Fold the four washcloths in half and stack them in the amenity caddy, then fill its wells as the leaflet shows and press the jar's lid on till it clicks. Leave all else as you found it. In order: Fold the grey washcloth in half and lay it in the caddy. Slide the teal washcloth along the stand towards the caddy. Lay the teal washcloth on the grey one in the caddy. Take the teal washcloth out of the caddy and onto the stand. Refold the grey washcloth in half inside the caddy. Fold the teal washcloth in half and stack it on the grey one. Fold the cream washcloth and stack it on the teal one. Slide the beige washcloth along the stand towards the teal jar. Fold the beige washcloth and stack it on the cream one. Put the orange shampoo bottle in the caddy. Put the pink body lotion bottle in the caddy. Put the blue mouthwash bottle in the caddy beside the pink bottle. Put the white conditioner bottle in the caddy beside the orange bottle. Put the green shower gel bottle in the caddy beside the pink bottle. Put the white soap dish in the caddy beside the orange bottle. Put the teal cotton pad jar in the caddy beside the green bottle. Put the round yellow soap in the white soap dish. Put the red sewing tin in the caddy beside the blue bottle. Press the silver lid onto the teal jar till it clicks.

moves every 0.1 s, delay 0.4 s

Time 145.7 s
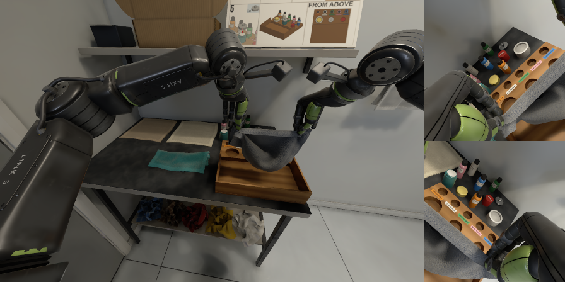C535 R563550339495600498493501600000t515542623i517556626m504554625r487549622l473550609e618533267 L519551346504600497466499406000t516457623i518443626m503445625r488451622l472449609e435524312 E508535

R499496498
hold
hold
hold
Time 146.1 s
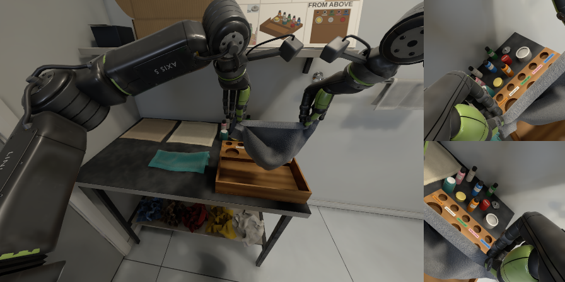C535 R563544336495600500493500600000t515542623i517556626m504554625r487549622l473550609e617530266 L519544343504600499465500406000t516456623i518443626m503445625r488451622l472449609e436520310 E508535

hold
hold
hold
hold
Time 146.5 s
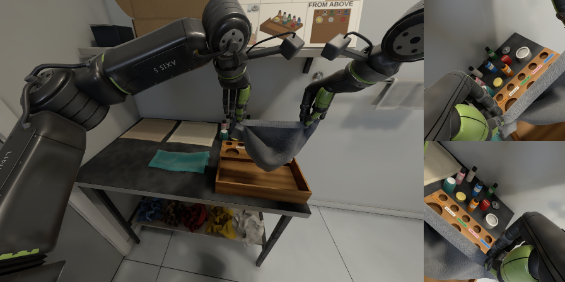C535 R563543336495600500493500600000t515542623i517556626m504554625r487549622l473550609e617530266 L519544342504600498465500406000t516456623i518443626m503445625r488451622l472449609e436520310 E508535

hold
hold
hold
hold
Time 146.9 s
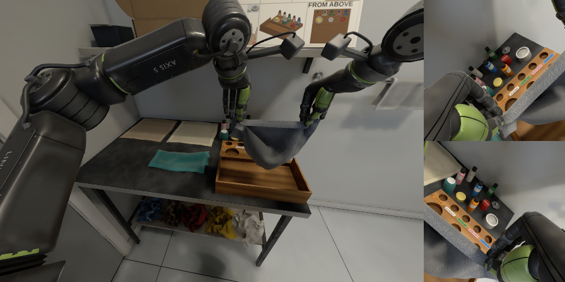C535 R563543336495600500493500600000t515542623i517556626m504554625r487549622l473550609e617530266 L519544342504600498465500406000t516456623i518443626m503445625r488451622l472449609e436520310 E508535

hold
hold
hold
hold
